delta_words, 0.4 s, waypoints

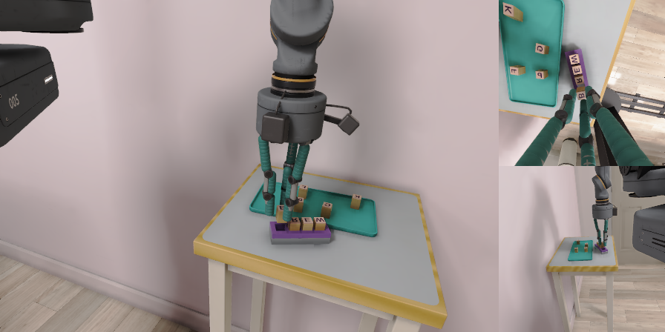R 65 296 457, 0 100 0, 56 0 -83, 21. Base. Camera 361, 2 43 90, 100 -4 0

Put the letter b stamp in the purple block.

R down 18 tipaway 0 close 10 B500500500
